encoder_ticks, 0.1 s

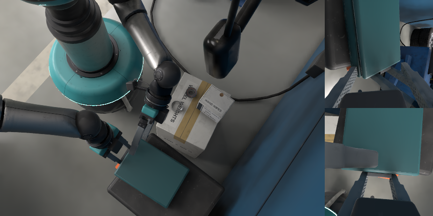R joints 74 3 -124 78 -118 39 -135, 399 90 540, 22 24 -95, 77 -63 2, 39. L joints -13 -8 19 108 40 -67 26, 379 142 572, 62 -44 -65, 52 -39 76, 80. Torso joints 76. Camera 516 195 1473, -25 3 -97, 13 99 0
2891,2082,633,2932,702,2492,508,39,1905,1962,2262,3281,2500,1285,2347,80,76

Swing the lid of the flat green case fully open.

2906,2093,643,2969,703,2485,512,24,1907,1958,2261,3265,2525,1302,2330,80,75
